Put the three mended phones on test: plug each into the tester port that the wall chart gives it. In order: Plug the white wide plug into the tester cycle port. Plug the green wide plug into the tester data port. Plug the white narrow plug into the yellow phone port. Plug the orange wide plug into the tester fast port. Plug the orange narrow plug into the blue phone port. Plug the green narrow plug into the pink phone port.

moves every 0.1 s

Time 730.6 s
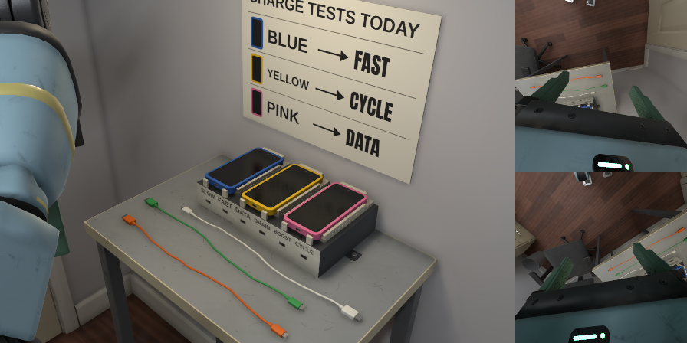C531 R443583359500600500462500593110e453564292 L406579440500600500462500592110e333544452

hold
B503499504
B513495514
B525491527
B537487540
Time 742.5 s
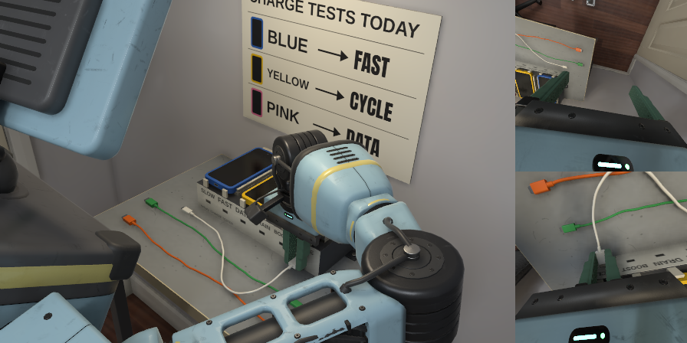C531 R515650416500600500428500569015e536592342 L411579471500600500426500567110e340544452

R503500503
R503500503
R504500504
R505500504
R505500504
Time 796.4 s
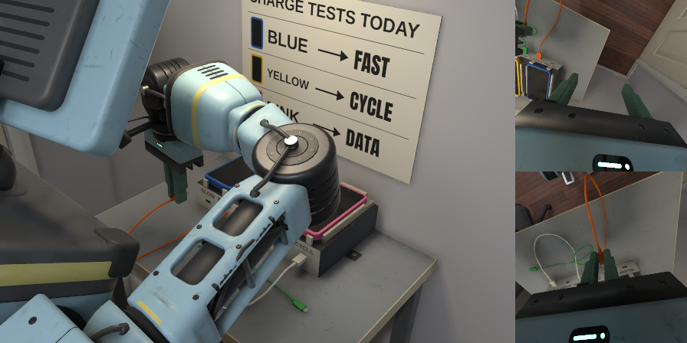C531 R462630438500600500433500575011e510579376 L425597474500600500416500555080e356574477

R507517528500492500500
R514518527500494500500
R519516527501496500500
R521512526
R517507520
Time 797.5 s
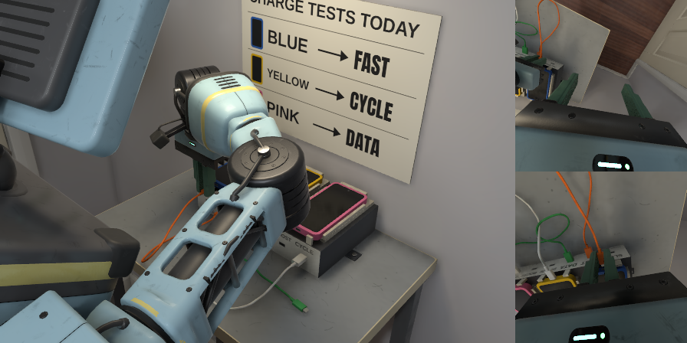C531 R473639456500600501428499569011e502587384 L425597474500600500416500555080e355574477

R501498501
R501498501
R502499502
R502500502
R502500502
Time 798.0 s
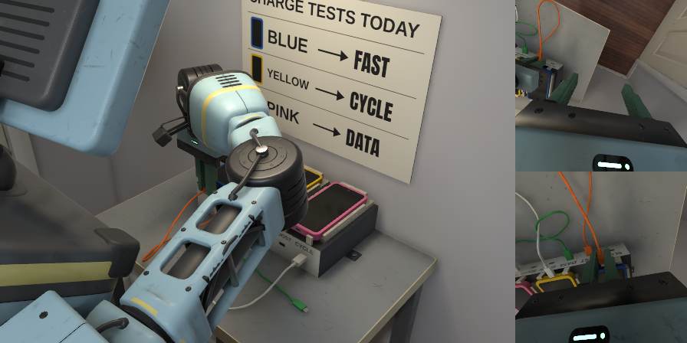C531 R474638456500600500428499569011e501587384 L425597474500600500416500555080e355574477

R502499502
R502499502
hold
hold
R502500502
R503500503
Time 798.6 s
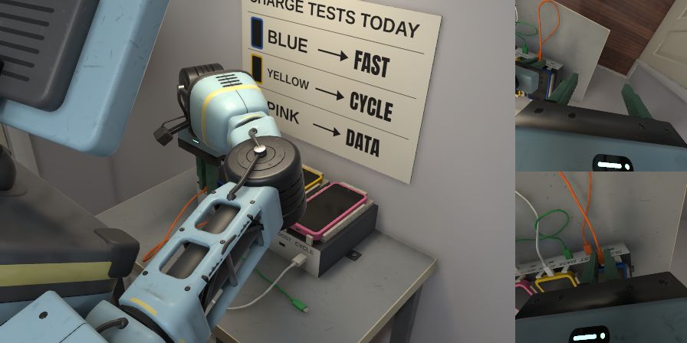C531 R474638457499600500428500569011e501587384 L425597474500600500416500555080e355574477

R504500504
R505500505
R505499505
R506499506501500499500
R507500506
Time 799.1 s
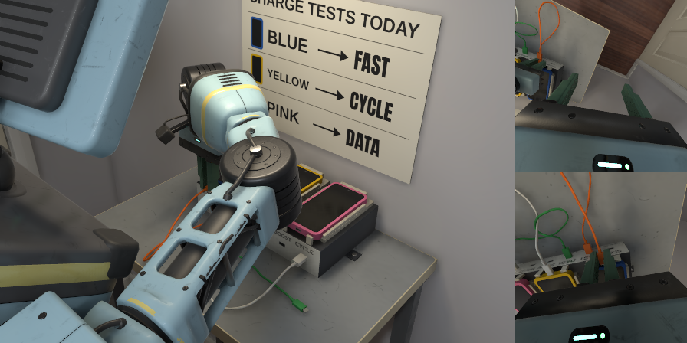C531 R475638458499600499427500569011e499588385 L425597473500600501416500555080e355574477

hold
R505500505
hold
hold
hold
R504500503
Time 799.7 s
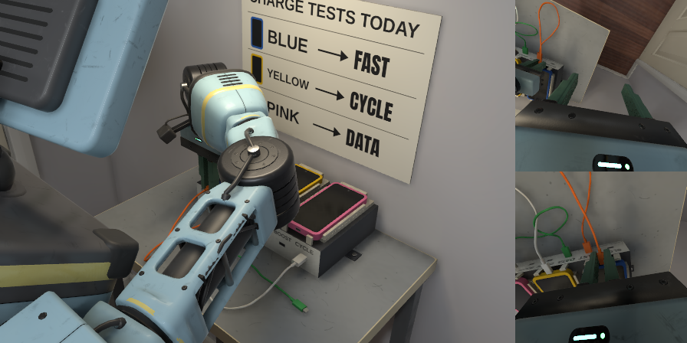C531 R475638458499600499427500569011e499588386 L425597473500600501416500555080e355574477

R502500501
R500500500
R499499499
hold
hold
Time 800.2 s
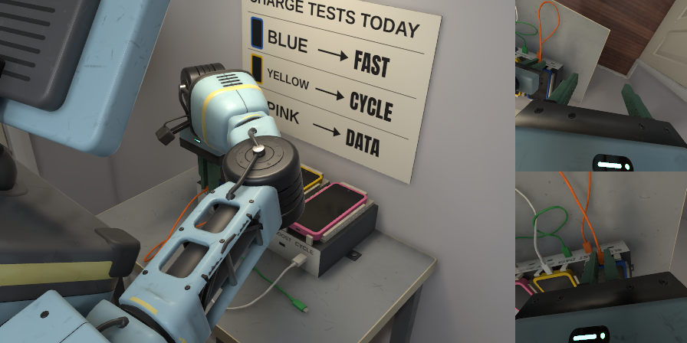C531 R475638458500600500427500569011e500588385 L425597474500600500416500555080e356574477

hold
R500500500500500500515
R499500500500500500510
hold
R500500500
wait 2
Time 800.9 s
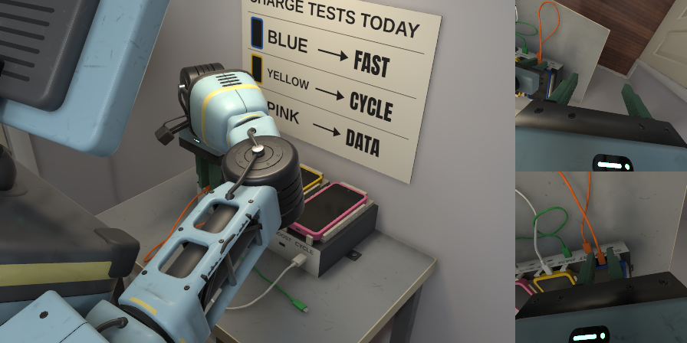C531 R475638458500600500427500569021e500587385 L425597474500600500416500555080e355574477

R499490499
R498480496500501500504e499485497
R502477489500506500500
R508479482500512500500
R511484479500515500500
